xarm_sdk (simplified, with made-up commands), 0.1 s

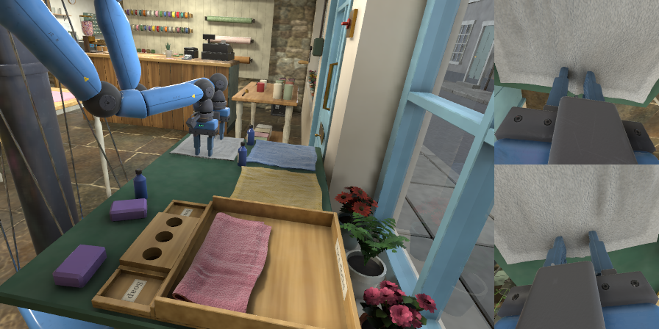R 411 172 796, 1 0 -100, 100 0 1, 37. L 412 369 796, 0 0 -100, -100 0 0, 26. Base. Camera 704 -777 1189, -12 91 -40, 99 16 6
right.set_servo_cartesian([411.5, 172.0, 796.0, 179.7, 0.0, 90.2])
right.set_gripper_position(336)
left.set_servo_cartesian([411.7, 368.6, 795.9, 179.9, 0.2, -90.1])
left.set_gripper_position(238)
base.move(0.0, 0.0, 0.0)

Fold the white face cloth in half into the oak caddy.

right.set_servo_cartesian([411.2, 171.4, 793.7, 179.8, 0.2, 90.2])
right.set_gripper_position(281)
left.set_servo_cartesian([411.1, 368.4, 793.5, 179.9, -0.1, -90.4])
left.set_gripper_position(203)
base.move(0.0, -0.1, 0.0)
